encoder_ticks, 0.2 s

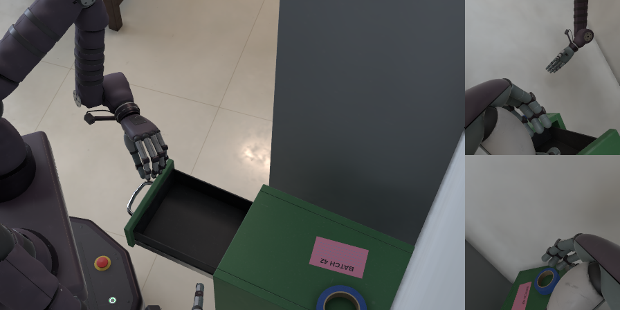R joints 52 0 -6 127 94 51 -66, 453 -408 856, 66 64 -38, 69 -72 -3, 114, tips 15 -24 137, 21 109 141, 4 109 141, -13 110 136, -28 111 118. L joints 6 49 -24 138 -100 -83 1, 390 62 652, -1 -77 -64, -29 62 -73, 29, tips 15 -20 139, 21 -64 140, 4 -64 140, -13 -65 136, -28 -67 121. Torso joints 332. Camera 286 -965 2281, 17 52 -84, 95 -32 -1
2640,2045,1982,3491,3117,2634,1297,114,15,-24,137,21,109,141,4,109,141,-13,110,136,-28,111,118,2119,2610,1774,3620,909,1106,2061,29,15,-20,139,21,-64,140,4,-64,140,-13,-65,136,-28,-67,121,332

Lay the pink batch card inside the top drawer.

2640,2045,1982,3491,3117,2634,1297,114,15,-24,137,21,109,141,4,109,141,-13,110,136,-28,111,118,2056,2620,1841,3589,1045,1143,2082,29,15,-20,139,21,-64,140,4,-64,140,-13,-64,136,-28,-67,121,332
